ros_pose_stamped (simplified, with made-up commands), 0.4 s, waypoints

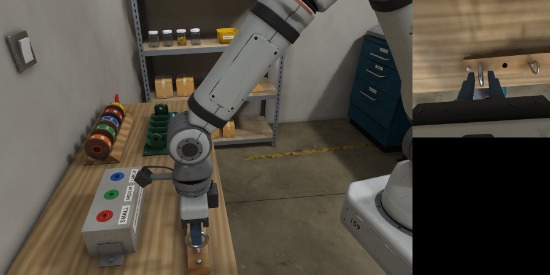R 527 -80 82, 0 0 -100, -17 -98 0, 24. Base. Camera 588 312 535, -20 -84 -50, -97 25 -4
pose: {position: {x: 0.5265, y: -0.0798, z: 0.0825}, orientation: {x: 0.996, y: -0.087, z: 0.001, w: 0.000}}
gripper: {position: 0.0240}
base: {forward: 0.0000, left: 0.0000, turn_left: 0.000}

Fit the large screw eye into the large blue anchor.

pose: {position: {x: 0.5267, y: -0.0798, z: 0.0820}, orientation: {x: 0.996, y: -0.087, z: 0.001, w: 0.000}}
gripper: {position: 0.0000}
base: {forward: 0.0002, left: 0.0000, turn_left: 0.000}
